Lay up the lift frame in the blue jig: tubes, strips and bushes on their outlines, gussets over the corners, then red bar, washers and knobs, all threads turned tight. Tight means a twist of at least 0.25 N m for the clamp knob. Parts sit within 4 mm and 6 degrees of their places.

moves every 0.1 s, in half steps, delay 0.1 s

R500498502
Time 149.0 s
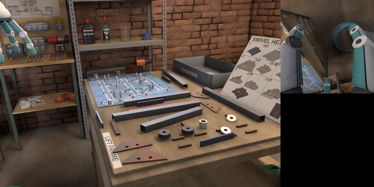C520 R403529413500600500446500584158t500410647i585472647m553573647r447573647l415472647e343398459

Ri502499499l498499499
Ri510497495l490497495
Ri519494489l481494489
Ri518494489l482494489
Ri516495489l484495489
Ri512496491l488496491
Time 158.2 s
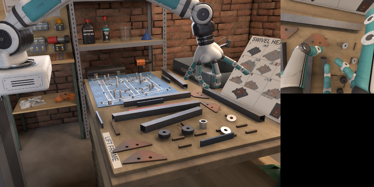C520 R572570462523597502443515419044t500470647i612463629m517524647r483524647l387464629e461477464

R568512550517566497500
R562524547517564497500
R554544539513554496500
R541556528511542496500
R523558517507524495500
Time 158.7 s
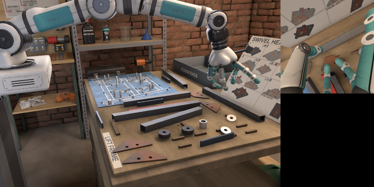C520 R588580474525597502410524463044t500470646i612463629m518524647r482524647l387464629e471504470

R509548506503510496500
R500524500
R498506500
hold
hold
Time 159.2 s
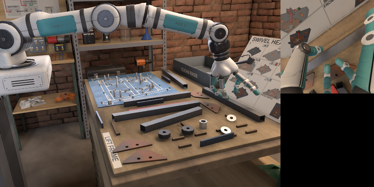C520 R590587475527596502409526467044t500470646i612463629m518524647r482524647l387464629e472510470

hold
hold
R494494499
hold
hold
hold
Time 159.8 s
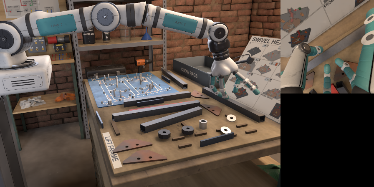C520 R590587475527596502409526467044t500470646i612463629m518524647r482524647l387464629e472508470

hold
R496514499502500500500
R498530502
R498530502
R498520502
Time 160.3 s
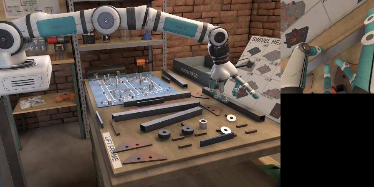C520 R590591475526596502409526467044t500470646i612463629m518524647r482524647l387464629e473511470

R496516499
R496514499
hold
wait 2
Rt500503500m498497500r502498500
Rt500507500m496494500r504495500
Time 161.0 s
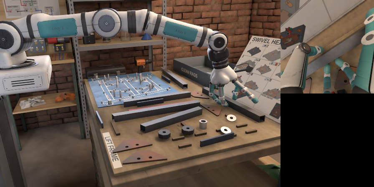C520 R590595475527596502409526467044t500470646i612463629m518524647r483524646l387464629e473514470

Rt500510500m494492500r505492500
Rt500511500m493491500r506491500
Rt500503499m498497499r502498499
Rt500511493i498501503m494492494r506492494l504501504
Rt500522485i496502504m490484488r511485488l506502505
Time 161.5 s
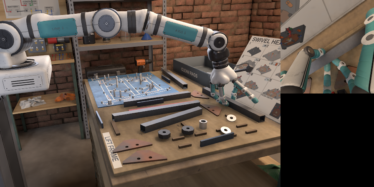C520 R590595475527596502409526467027t500478647i612463629m512517647r488518647l387464629e473513470

Rt500528480i494502505m487481485r512481486
R496490499i494502505m490481487r509482488l506502505
R496478499i494502505m492480488r507481489l506502505
R496456499t500525483i494502505m493479487r506480488l506502505
R493432503500498498500t500524484i494502504m494478487r506479488l506502504
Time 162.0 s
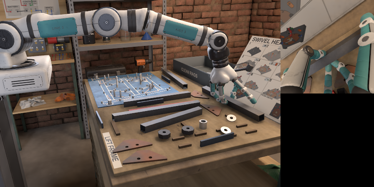C520 R590593475526596502409525467021t500482644i605466636m507517644r492517644l396466637e473512470

R481422515500494500500i494502504l507502504
R468424530498490502500i493502504m495478487r505479488l506501504
R453438542498486502500i493502504m495477487r505478488l506502504
R443454552498484502500i493502504r504478488l506502503
R436464559497482504500i493502504m496477487l502501501
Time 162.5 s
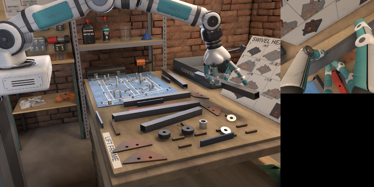C520 R582576483526597504412525459020t500481644i595469642m507516644r492516644l405469643e468492472

R433472563497478504500t500525483l501500500
R430478566497476504500m497477487r503478488l502501501
R428484568497476504500
R426488569497476504500
R423490571497476504500
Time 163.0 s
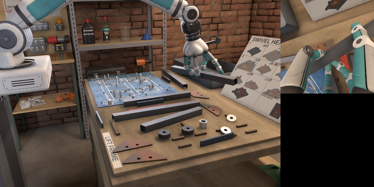C520 R561570503521597506424520438020t500481644i590471645m508516645r492516644l409471645e455470481

R423492573498476502500t500526482m498477487r502478488l502500500
R421496572497476504500
R421496572499476504500m499477487r501478488l501500500
R423496573499474504500
R423494573500474502500t500525483m500476487r500478488
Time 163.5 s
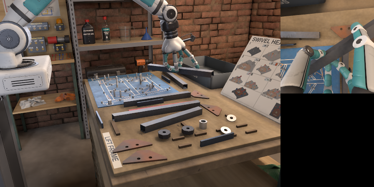C520 R539570524518598508440517422020t500481644i590471645m508516645r492516644l411471645e444460488

R423494573500476502500
R423494571500476502500
R423496571500474502500m501476488r499477489
R421496571500474502500
R421494572500474502500
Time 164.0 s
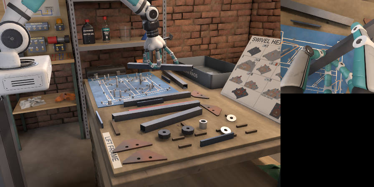C520 R520570543515598510459516410020t500481644i590471645m508516645r492516644l411471645e436455494

R423494573500474502500
R423494571500476502500m502476488r498477488
R424496569502476502500
R426498569502476502500
R426500567502476502500m503476488r497477489
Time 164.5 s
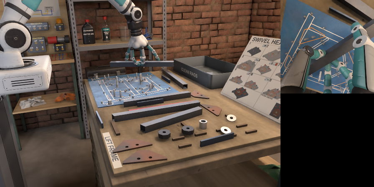C520 R497571565510599513484514402020t500481645i590471645m509515645r491515644l411471645e425452502

R428502566502476500500
R431504564502476500500
R433508563500478502500
R438516557502480500500
R441526552502482500500m504476488r496477489
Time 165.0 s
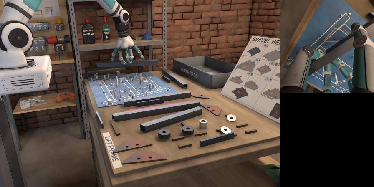C520 R478574584506599515505515401021t500480645i590471645m509515645r491515644l411471645e420454510

R456532538502486500500
R476538520502492500500
R491530504
R496510497
hold
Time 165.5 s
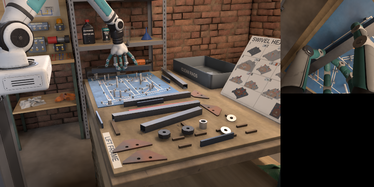C520 R471583590505599516512515402021t500480645i590471645m510514645r490514644l411471645e420457515

hold
hold
R500496498m504477488r496478489
hold
R499496496496500499500
R497498495490500498500
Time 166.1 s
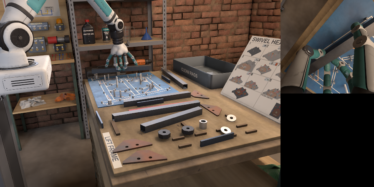C520 R471583590505599516512515402021t500479645i590471645m511514645r489514644l411471645e420458515

R497504495488498500500
R498510498490498500500
R498520498
R498526498
R499524496
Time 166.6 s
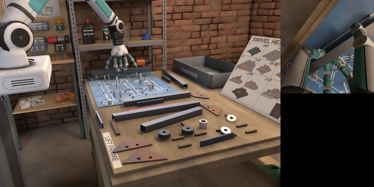C520 R471588589505600508513507401021t500479645i590471645m511514645r489514644l411471645e422462519

R498518498m504478489r496478490
R499514496
R498512498
hold
R498498498
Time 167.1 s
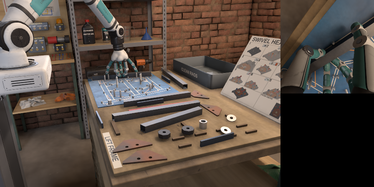C520 R471594589505600508513507401022t500479645i590471645m511514645r488514645l411471645e423464521

hold
hold
R498498498t500515492m501489495r499489495
Rt500501500m500499500r500499500
Rt500499500m500501500r500501500
Rm501501500r499501500
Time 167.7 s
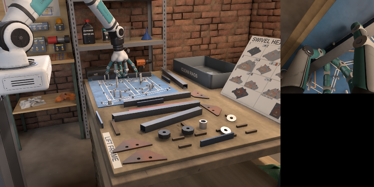C520 R471594589505600508513507401023t500478646i590471645m511515645r489515645l411471645e423464521

R500500498t500500499r498500500
R500496498t500500499m502500500r498500500
R498478498t500497499m503502500r497502500
R500456498m503502500r497502500
R511440496498492498500
R526438491498482498500t500500501i509497495m502503501r498503501l491497495
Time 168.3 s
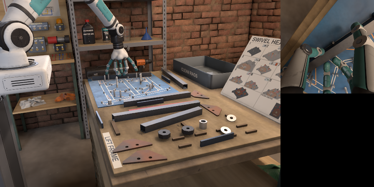C520 R471589589505600508513507401030t500475645i590471645m514517645r486517645l411471645e422462519

R549450487497470495500t500499501i513496492m501503501r499503501l484495491
R570466485495456495500t500499501i515495491m501503501r499504501l484495490
R585478484495446495500i513496491m501503501l486495490
R589488480495442493500i511496491l491497492
R594492479493440493500i506498495l493498494
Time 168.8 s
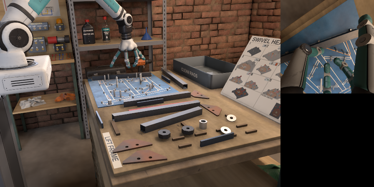C520 R490577586507600507550502414037t500473646i607465634m516521646r484521646l393465634e429463516

R596496478493438493500
R598498478493438493500i504499496
R598498478491438492500
R596498478491438492500
R596500480493438493500
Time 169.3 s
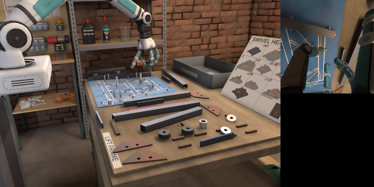C520 R517577580510599504590493457038t500473646i612464630m516522646r484522646l388464629e442475516

R594504479493440495500
R587510480491442494500
R581520483491448494500
R570528485493456495500
R547534487497470495500
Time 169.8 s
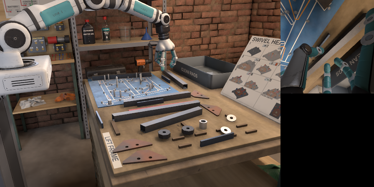C520 R540580576512599503599488506038t500473646i612463629m516522646r484522646l388464629e452492516

R522534492499484496500
R507520495500494498500
R500504498
hold
hold
